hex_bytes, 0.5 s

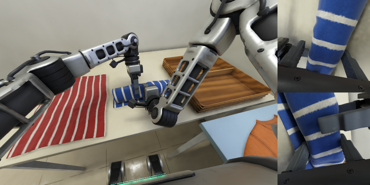R 31 346 312, -21 45 87, -11 -89 43, 60. L -18 339 324, 10 90 -42, -22 43 87, 74. Base. Head -9 49. Camera 391, 0 75 66, 100 0 0

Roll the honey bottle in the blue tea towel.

8008008008008008008CF8008007FD800800800A32800800800800800
